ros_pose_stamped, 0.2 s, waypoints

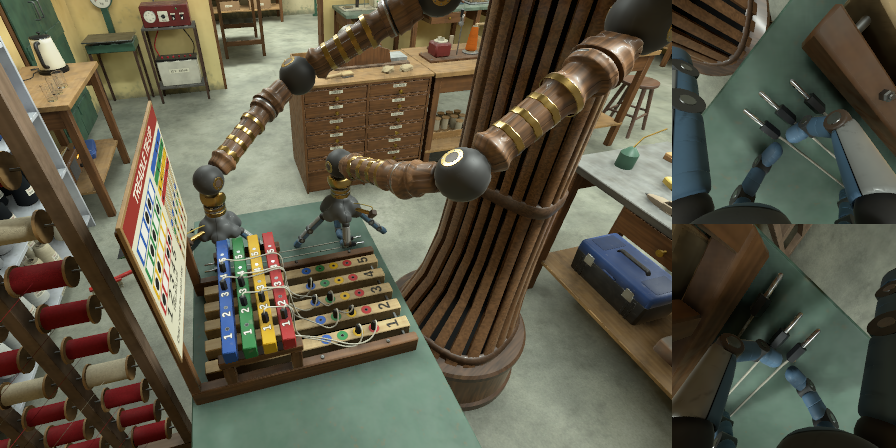R 766 -399 1, 5 10 -99, -51 -85 -11, 13, tips 0 -17 163, 146 0 157, 0 16 162, -144 0 159. L 437 -239 1, 3 6 -100, 46 89 7, 14, tips 0 17 163, 143 0 160, 0 -17 162, -146 0 157. Base. Camera 1078 470 853, -51 -58 -63, -75 66 -1
right_pose: {position: {x: 0.7665, y: -0.3988, z: 0.0011}, orientation: {x: -0.962, y: 0.267, z: -0.013, w: 0.053}}
right_gripper: {position: 0.0135}
right_thumb: {thumb_x: 0.0000, thumb_y: -0.0171, thumb_z: 0.1627}
right_index: {index_x: 0.1465, index_y: 0.0000, index_z: 0.1572}
right_middle: {middle_x: 0.0003, middle_y: 0.0160, middle_z: 0.1618}
right_ring: {ring_x: -0.1439, ring_y: -0.0001, ring_z: 0.1595}
left_pose: {position: {x: 0.4375, y: -0.2386, z: 0.0005}, orientation: {x: 0.236, y: 0.971, z: 0.033, w: 0.006}}
left_gripper: {position: 0.0143}
left_thumb: {thumb_x: 0.0000, thumb_y: 0.0172, thumb_z: 0.1630}
left_index: {index_x: 0.1433, index_y: 0.0000, index_z: 0.1600}
left_middle: {middle_x: -0.0001, middle_y: -0.0167, middle_z: 0.1619}
left_ring: {ring_x: -0.1455, ring_y: -0.0004, ring_z: 0.1575}
base: {forward: 0.0000, left: 0.0000, turn_left: 0.000}

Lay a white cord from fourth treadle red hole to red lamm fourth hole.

right_pose: {position: {x: 0.7666, y: -0.3988, z: 0.0001}, orientation: {x: -0.962, y: 0.267, z: -0.013, w: 0.053}}
right_gripper: {position: 0.0116}
right_thumb: {thumb_x: 0.0000, thumb_y: -0.0141, thumb_z: 0.1627}
right_index: {index_x: 0.1464, index_y: 0.0000, index_z: 0.1573}
right_middle: {middle_x: 0.0003, middle_y: 0.0150, middle_z: 0.1628}
right_ring: {ring_x: -0.1459, ring_y: -0.0001, ring_z: 0.1575}
left_pose: {position: {x: 0.4374, y: -0.2384, z: -0.0004}, orientation: {x: 0.236, y: 0.971, z: 0.033, w: 0.006}}
left_gripper: {position: 0.0114}
left_thumb: {thumb_x: 0.0000, thumb_y: 0.0142, thumb_z: 0.1630}
left_index: {index_x: 0.1468, index_y: 0.0000, index_z: 0.1567}
left_middle: {middle_x: -0.0002, middle_y: -0.0146, middle_z: 0.1629}
left_ring: {ring_x: -0.1458, ring_y: -0.0004, ring_z: 0.1573}
base: {forward: -0.0001, left: 0.0000, turn_left: 0.000}
